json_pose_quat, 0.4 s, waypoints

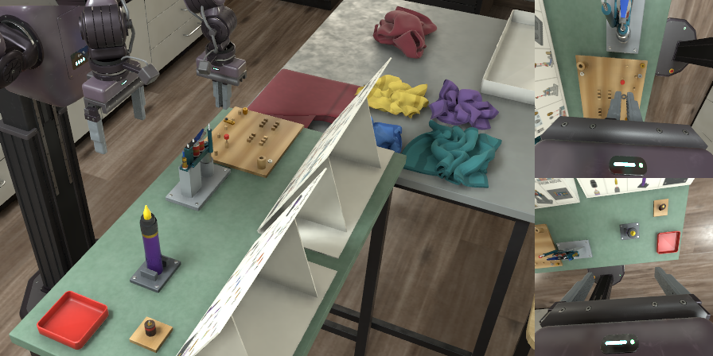R 442 -288 328, 0 0 -100, 0 -100 0, 110. L 426 113 149, 0 0 -100, -100 -1 0, 9. Base. Camera 1134 -1083 1047, -34 69 -63, 90 44 0
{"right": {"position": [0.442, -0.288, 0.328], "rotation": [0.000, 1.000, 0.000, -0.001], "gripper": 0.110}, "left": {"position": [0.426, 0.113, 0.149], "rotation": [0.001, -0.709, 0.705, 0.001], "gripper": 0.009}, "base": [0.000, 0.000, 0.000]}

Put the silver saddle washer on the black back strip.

{"right": {"position": [0.441, -0.289, 0.328]}, "left": {"position": [0.435, -0.017, 0.199], "rotation": [0.000, -0.709, 0.705, 0.001], "gripper": 0.007}}
